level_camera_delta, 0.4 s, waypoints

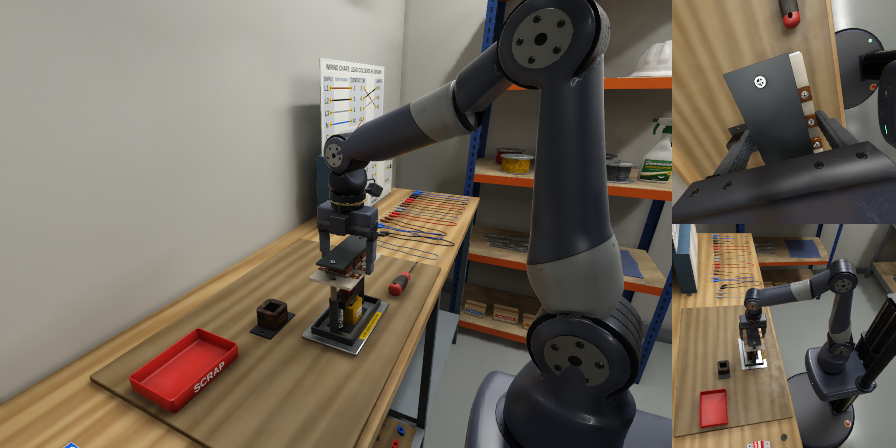R 20 331 644, 0 100 0, 89 0 -46, 88. Base. Camera 489, 0 36 93, 100 1 0

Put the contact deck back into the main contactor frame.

R502502502500499500490 B500500500
